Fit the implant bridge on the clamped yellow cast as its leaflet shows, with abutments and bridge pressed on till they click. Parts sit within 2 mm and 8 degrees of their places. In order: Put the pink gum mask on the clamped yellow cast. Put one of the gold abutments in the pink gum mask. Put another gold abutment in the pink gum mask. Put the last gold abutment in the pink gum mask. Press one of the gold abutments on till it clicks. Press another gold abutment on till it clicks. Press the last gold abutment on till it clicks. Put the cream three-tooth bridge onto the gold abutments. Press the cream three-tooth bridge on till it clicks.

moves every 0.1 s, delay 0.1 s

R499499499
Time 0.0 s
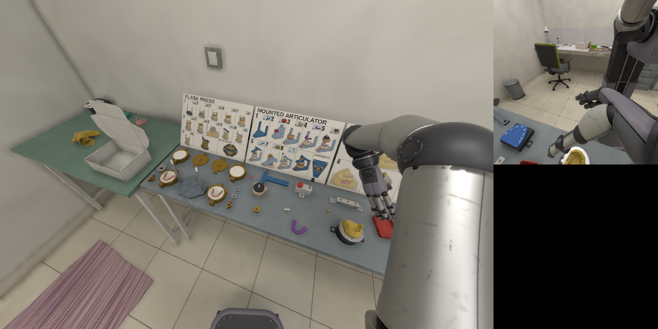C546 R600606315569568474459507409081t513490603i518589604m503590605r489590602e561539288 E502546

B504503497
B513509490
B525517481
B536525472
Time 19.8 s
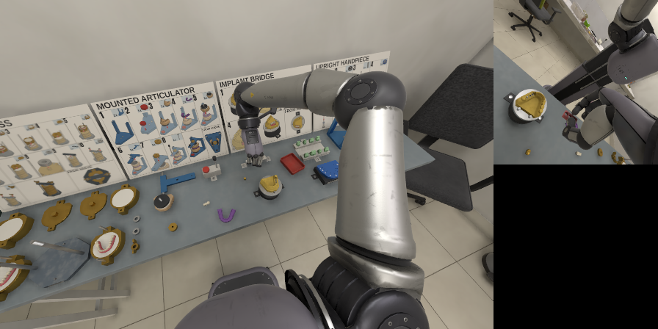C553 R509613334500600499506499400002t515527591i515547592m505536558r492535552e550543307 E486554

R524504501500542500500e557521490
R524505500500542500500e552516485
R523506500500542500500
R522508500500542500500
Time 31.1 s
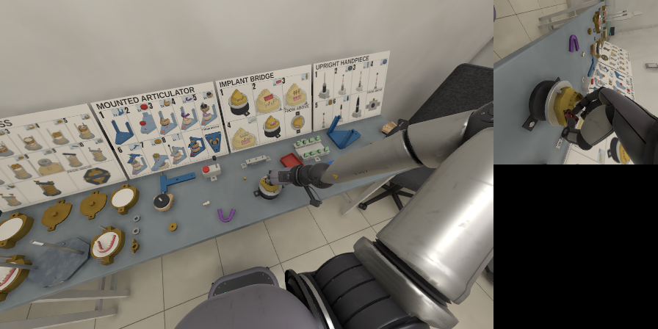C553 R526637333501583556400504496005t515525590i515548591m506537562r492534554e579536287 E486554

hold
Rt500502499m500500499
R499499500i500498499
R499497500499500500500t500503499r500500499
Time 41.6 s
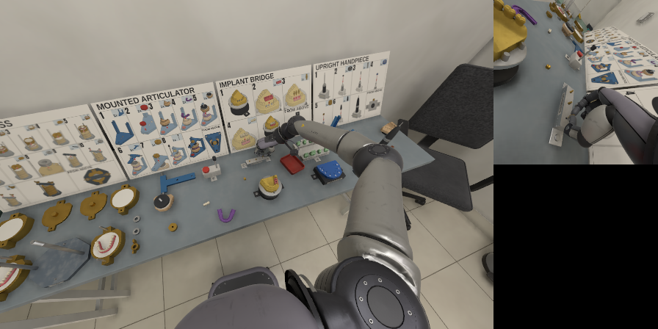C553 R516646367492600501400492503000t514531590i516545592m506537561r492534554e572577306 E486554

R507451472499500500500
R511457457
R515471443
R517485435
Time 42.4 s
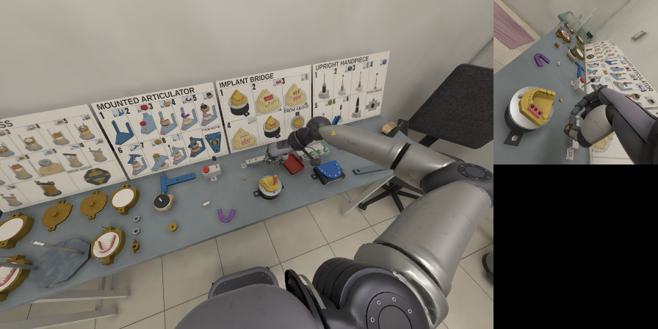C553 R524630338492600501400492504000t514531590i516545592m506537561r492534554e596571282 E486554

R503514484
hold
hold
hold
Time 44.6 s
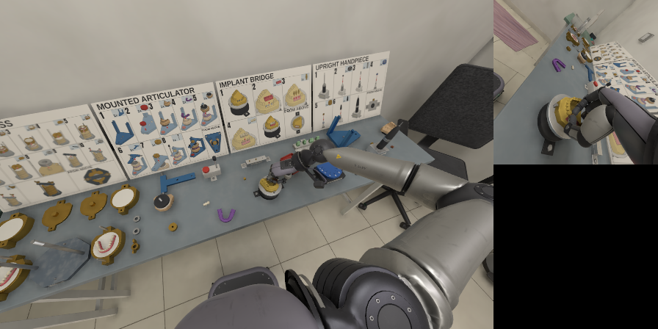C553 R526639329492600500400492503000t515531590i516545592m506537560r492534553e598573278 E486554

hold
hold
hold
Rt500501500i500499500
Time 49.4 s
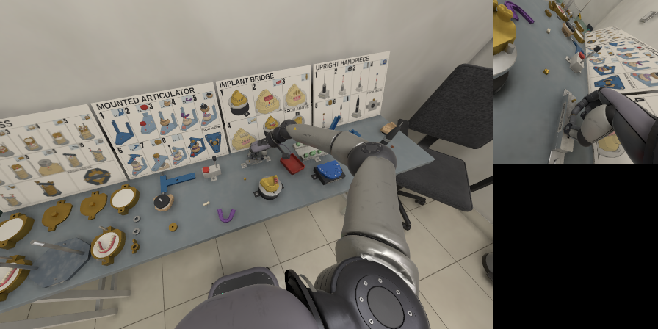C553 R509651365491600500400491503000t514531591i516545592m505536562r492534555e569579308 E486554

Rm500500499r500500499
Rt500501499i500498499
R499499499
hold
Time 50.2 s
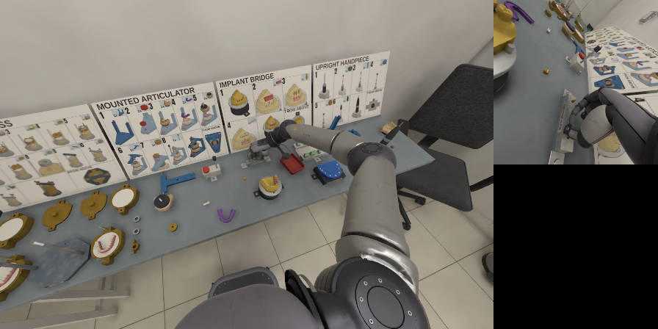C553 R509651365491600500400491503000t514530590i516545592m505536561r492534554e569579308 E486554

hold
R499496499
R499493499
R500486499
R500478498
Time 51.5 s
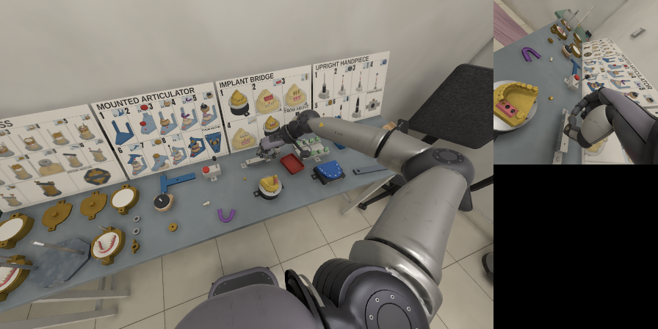C553 R520629345492600501400492504000t514530590i516545592m505536561r492534554e590569290 E486554

R520512460
R513517473
R506514486
hold
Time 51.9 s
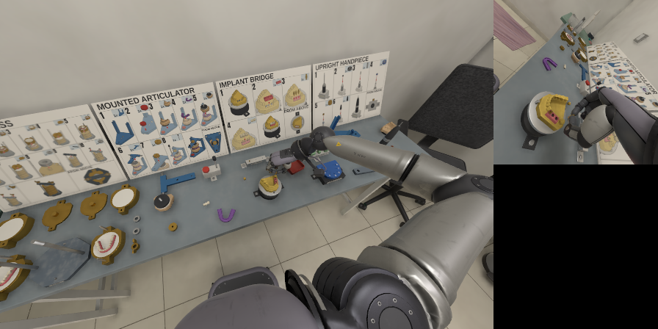C553 R525633335491600501400491504000t514530590i516545592m505536561r492534554e597571282 E486554

hold
hold
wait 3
R499500495t500502499m500500499
R499501491i500498499r500500499
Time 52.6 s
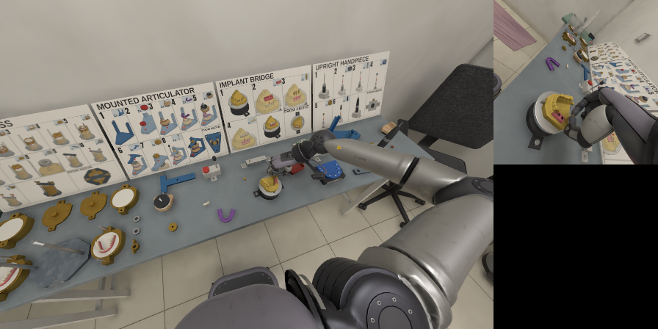C553 R526634334491600501400491503000t514530590i516545592m505536561r492534554e597572281 E486554

R499503490
R500504492m500500499
R500505495r500501499
R499506498
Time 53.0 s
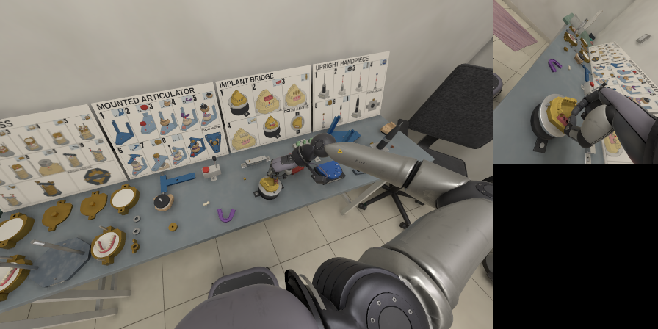C553 R526635331491600501400491503000t514531590i516544591m505536559r492534553e598573279 E486554

R499506499
R499505500
R499504499
R499504500
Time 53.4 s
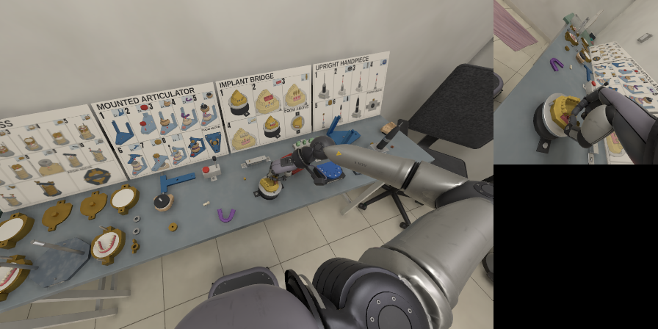C553 R526637331491600500400491503000t514531590i516544591m505536559r492535552e598573279 E486554

R499504499
R499503500
hold
hold
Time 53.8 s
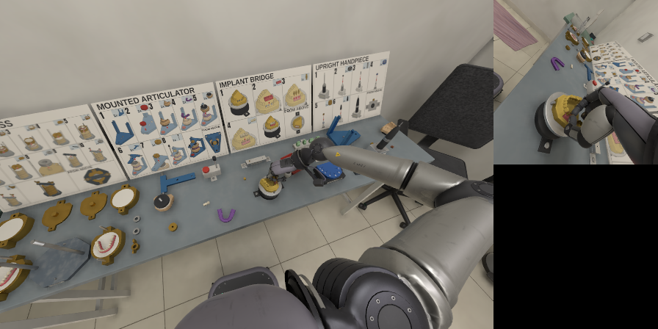C553 R526638331491600501400491503000t514531590i516544591m505536559r492535552e598573279 E486554

hold
Ri500499500
Rt500501500
Rt500499500i500501500
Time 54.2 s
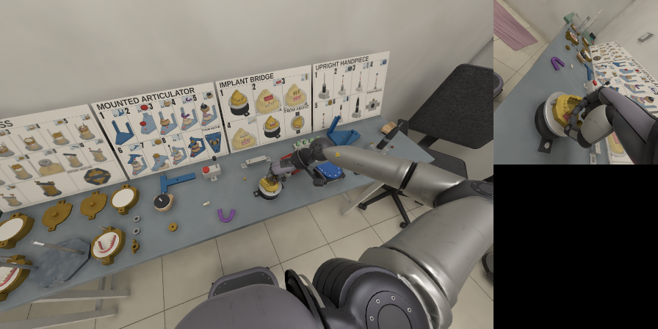C553 R526639331491600501400491503000t514531590i516544592m505536559r492535552e598573280 E486554

Rt500497500i500502500
Rt500496500i500504500
Rt500496500i499504500
Rt500499500i499505500m500500501r500500501
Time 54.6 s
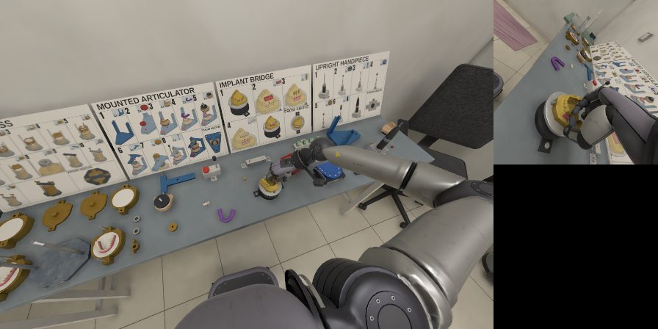C553 R526639331491600501400491503002t514527590i516548592m505536559r492535552e598573280 E486554

Ri499504500m500500502r500499502
Rr500499502
Rm500500502
Rr500500501
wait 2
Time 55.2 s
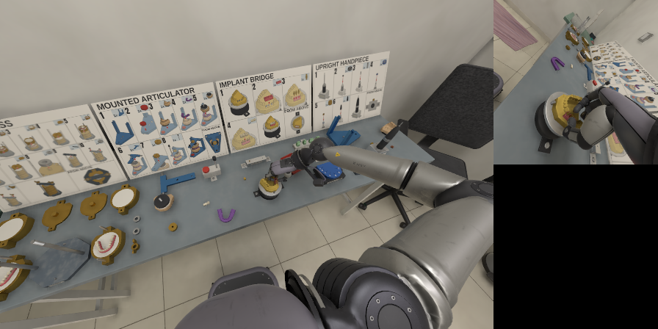C553 R526639331491600501400491503004t514527590i515552592m505536562r492534555e598573280 E486554

R500493499
R499487500
R494478506
R488473514
R478476528
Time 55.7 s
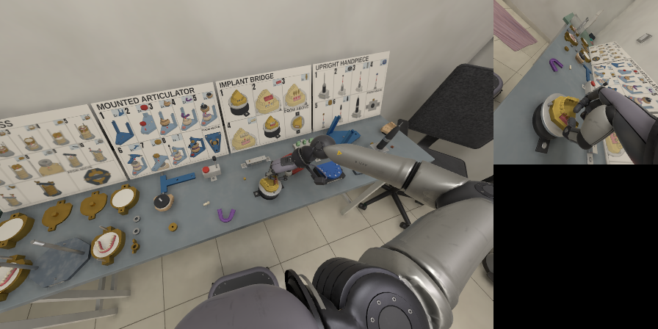C553 R525635331491600501400491503004t514527590i515552592m505536562r492534555e598572279 E486554

R469482540
R463491548
R460497550
R461506550
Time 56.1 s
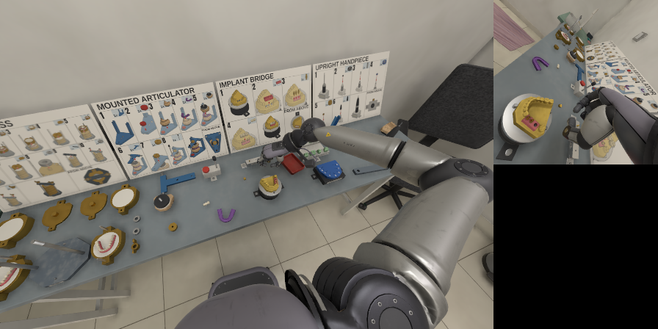C553 R517629343492600500400492503004t514527590i515552592m505536562r492534555e590568290 E486554

R463516547
R470531538
R478541527
R487543515
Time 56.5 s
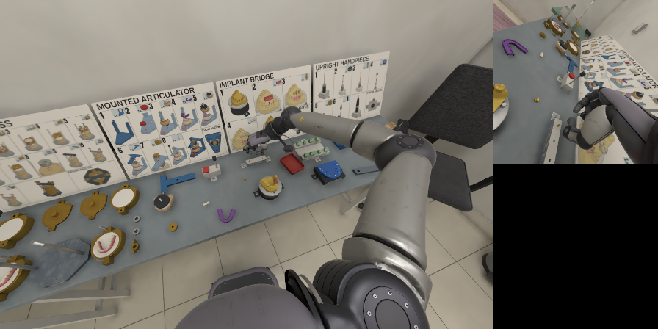C553 R504635360492600500400492503004t514527590i515552592m505536562r492534555e572571306 E486554

R494539507
R498529502
R499520500
R499513499
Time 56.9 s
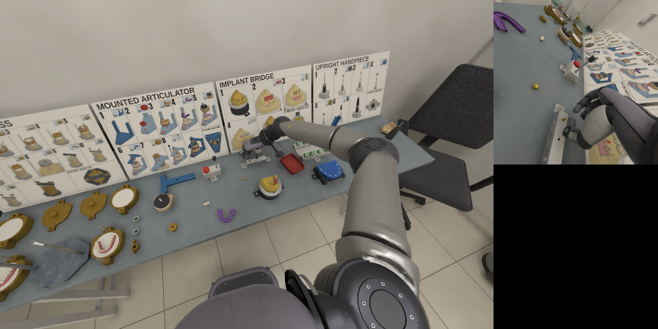C553 R502646363491600500400491503004t514527590i515552592m505536562r492534555e568576308 E486554

R499509499
hold
hold
hold
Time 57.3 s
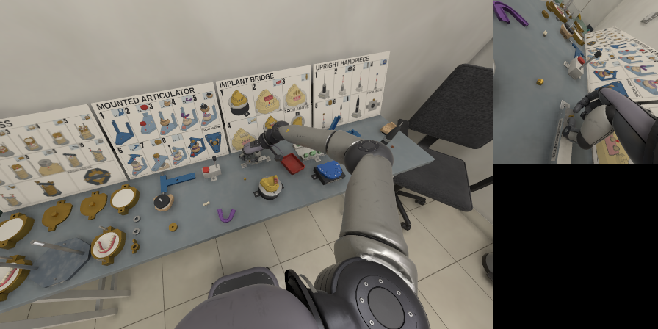C553 R502650363491600500400491503004t514527590i515552592m505536562r492534555e567579309 E486554

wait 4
Rt500504500i500495500
hold
Rt500504500i500495500
Rt500503500i501495499
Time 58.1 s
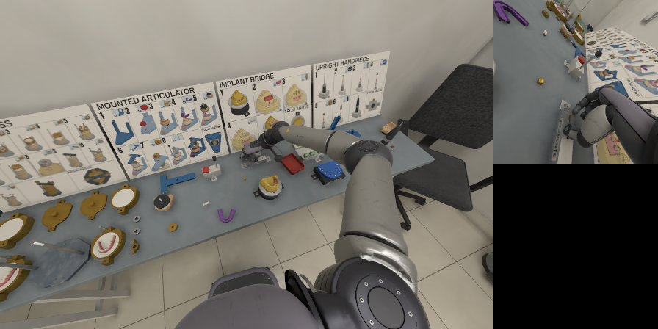C553 R502650363491600500400491503000t514530590i515548592m505536562r492534555e567579309 E486554

Ri501495499
Rt500498500i500497499
Rt501499500i500500499
Ri500501500m500500499r500500499
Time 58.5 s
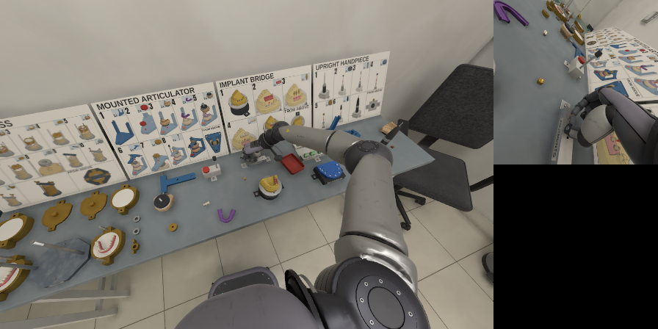C553 R502650363491600500400491503000t514530591i516545592m505536562r492534555e567579309 E486554

Rt500502499i500499500
hold
Rt500501500
hold
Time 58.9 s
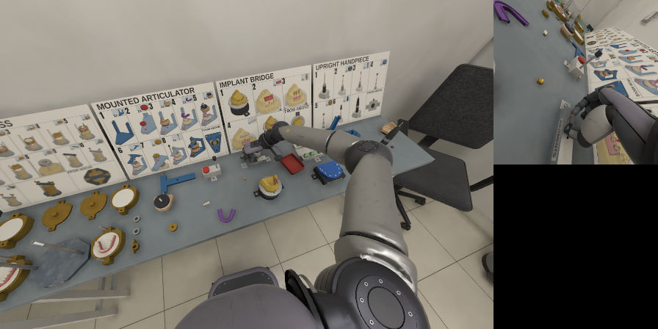C553 R502650363491600500400491503000t514531590i516545592m505536561r492534554e567579309 E486554

hold
hold
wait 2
R500497499
R500493499
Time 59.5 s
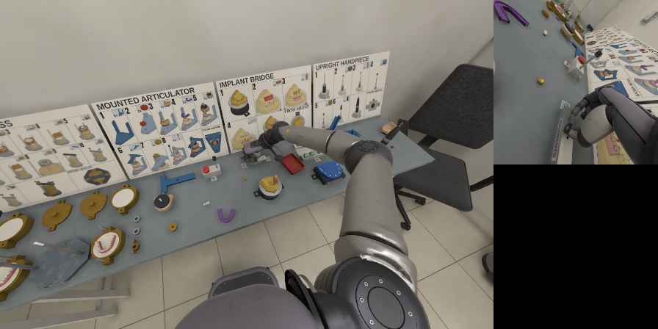C553 R502650363491600500400491503000t515531591i516545592m505536561r492534554e567578309 E486554

R500486499
R500478498
R502466495
R507455490
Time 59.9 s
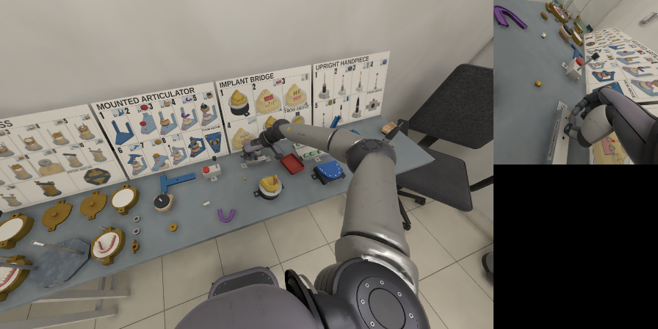C553 R502647363491600500400491503000t515531591i516545592m505536561r492534554e568577308 E486554

R517451480e532478480
R527456468
R537470457
R542484451
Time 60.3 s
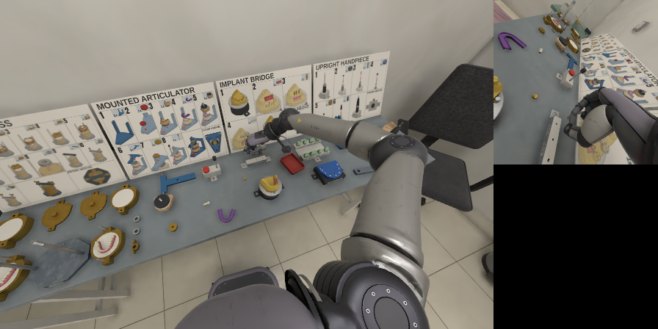C553 R508631356491600501400491503000t515531591i516545592m505536561r492534554e581568299 E486554

R542497451
R538505455
R529512466
R519516477
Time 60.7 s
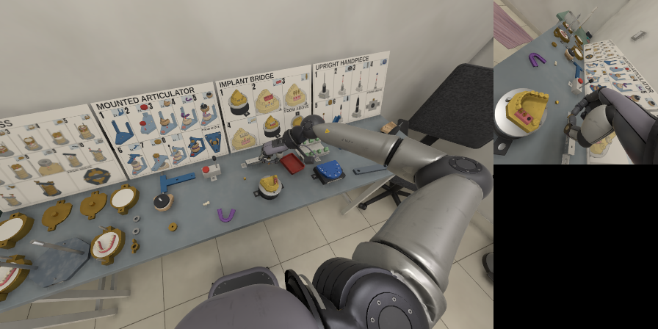C553 R522629341491600501400491504000t515531591i516545592m505536561r492534554e594570285 E486554

R510513488
R503508494
hold
hold
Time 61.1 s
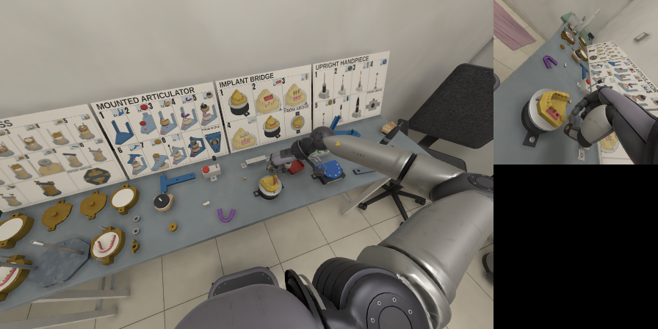C553 R526633337491600501400491503000t515531591i516545592m505536561r492534554e596571282 E486554

hold
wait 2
R500500496t500502499m500501499
R500501492i500498499r500500499
R500503491m500500499
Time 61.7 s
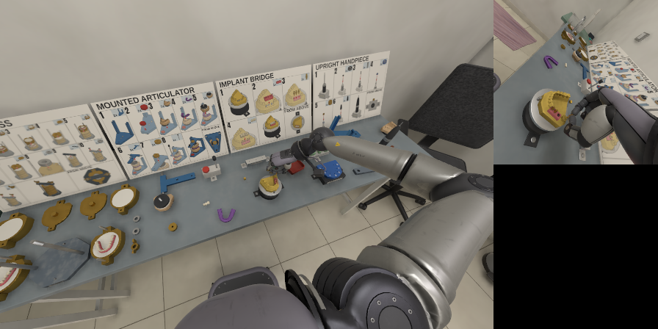C553 R526634336491600500400491503000t515531591i516545592m505537560r492534554e597571281 E486554

R499504492m500500499
R499505495r500500499
R499505497
R499505499
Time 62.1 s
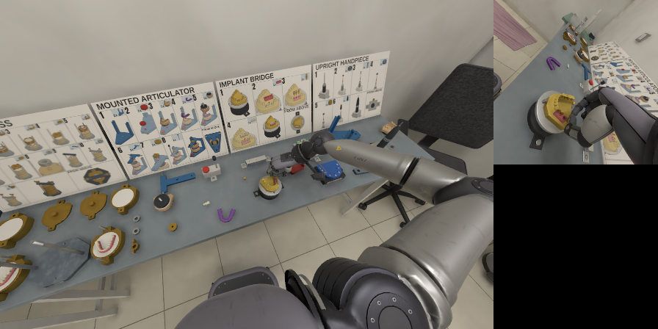C553 R526635334491600501400491503000t514531590i516544592m505537559r492534553e597572281 E486554

R499505499
R499505500
R499505500
R499504500
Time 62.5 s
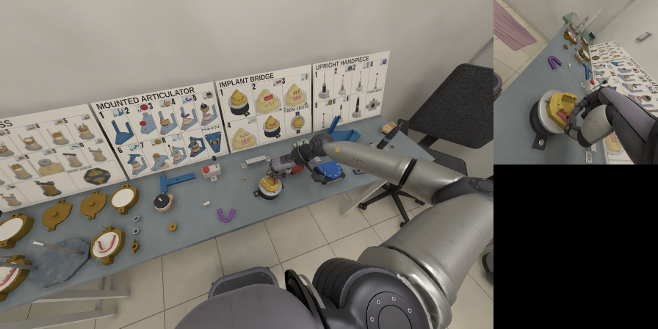C553 R526637333491600500400491503000t514531590i516544592m505537559r492534553e597572281 E486554

R499503499
hold
hold
hold
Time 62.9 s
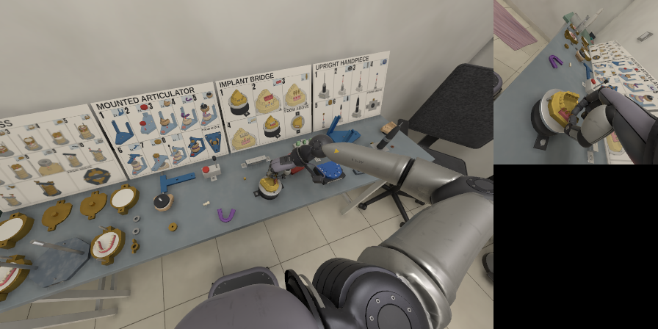C553 R526638333491600500400491503000t514531590i516544592m505537559r492534553e597572281 E486554

hold
Rt500501500i500499500
Rt500499500i500501500
Rt500497500i500502500
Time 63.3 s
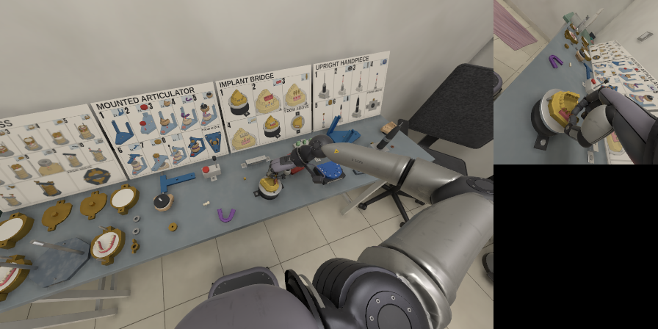C553 R526638333491600500400491503000t514531591i516544592m505537559r492534553e597572281 E486554

Rt500496500i499504500
Rt500495500i499505500
Rt500498500i499506500m500500501r500500501
Rm500500502r500500502
